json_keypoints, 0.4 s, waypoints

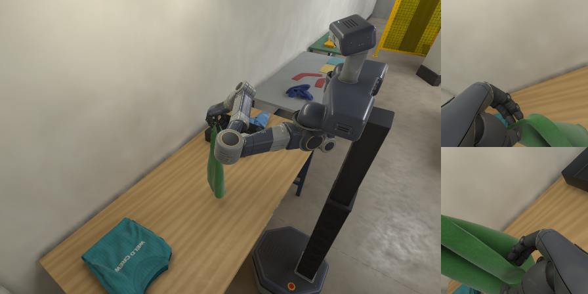R 442 151 1124, 41 86 -29, 82 -49 -30, 36, tips 15 21 124, 24 72 125, 6 72 125, -10 40 66, -22 39 60. L 497 199 1327, 8 3 -100, -94 -34 -8, 4, tips 12 -40 122, 23 -60 125, 6 -58 125, -10 -43 56, -22 -42 51. Base. Camera -59 973 1987, 43 -63 -64, -83 -56 0
{"right": {"points": [392.1, 47.1, 1158.1, 418.9, 164.5, 1132.3, 464.5, 137.1, 1115.3], "thumb": [15.0, 21.2, 124.1], "index": [23.8, 72.1, 125.5], "middle": [6.4, 72.1, 125.3], "ring": [-9.9, 40.4, 66.1], "little": [-21.5, 38.6, 59.9]}, "left": {"points": [487.4, 195.7, 1446.5, 485.8, 195.4, 1325.9, 507.9, 203.3, 1327.9], "thumb": [12.4, -40.2, 122.1], "index": [23.3, -59.9, 125.0], "middle": [6.0, -57.5, 124.7], "ring": [-10.0, -42.5, 55.9], "little": [-21.7, -41.6, 51.1]}, "base": [0.0, 0.0, 0.000]}

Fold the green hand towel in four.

{"right": {"thumb": [14.9, 20.7, 124.1], "index": [23.8, 72.0, 125.5], "middle": [6.4, 72.1, 125.4], "ring": [-9.9, 40.4, 66.2], "little": [-21.3, 39.1, 59.5]}, "left": {"points": [487.3, 195.7, 1446.7, 487.4, 196.0, 1326.3, 506.1, 202.8, 1328.0], "thumb": [16.9, -51.2, 118.1], "index": [21.9, -52.4, 122.3], "middle": [5.6, -50.5, 121.5], "ring": [-10.2, -42.5, 55.9], "little": [-21.0, -40.8, 51.9]}, "base": [0.0, -0.2, 0.000]}
